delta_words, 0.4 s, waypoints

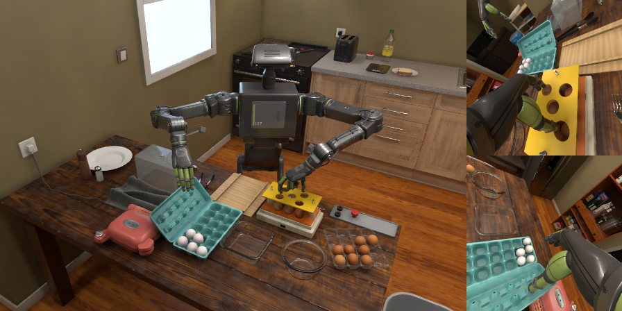R -178 854 1224, 1 100 0, 29 0 -96, 96, tips 15 -12 123, 21 106 124, 4 106 125, -13 107 122, -28 104 102. L 264 971 1315, -3 100 -4, 99 4 9, 86, tips 15 4 124, 23 -97 125, 7 -97 125, -10 -41 66, -21 -39 60. Base. Camera 1910, 0 52 86, 100 -1 0

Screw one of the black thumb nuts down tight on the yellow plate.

R right 0 L right 2 up 5 tipaway 0 close 5t500494500i500507500m500507500r500500500l500500500 B500500500
